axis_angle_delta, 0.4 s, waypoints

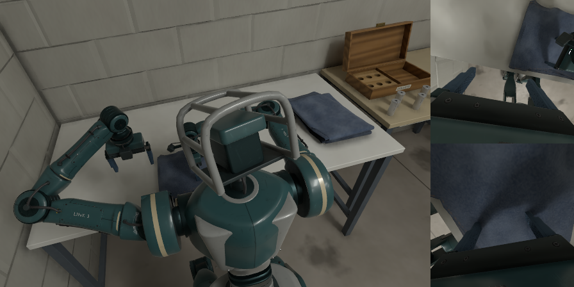R 403 77 833, 1 0 -100, 100 1 1, 95. L 307 288 1031, 9 1 -100, 1 -100 -1, 110. Base. Camera -372 119 1673, 73 -13 -67, -24 -97 -7

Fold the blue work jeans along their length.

right position: 0.0 0.0 -0.9; rotation: 0.46 0.83 -0.32 0.8; gripper: 9.5
left position: 0.0 0.0 0.0
base: 0.0 0.0 0.0
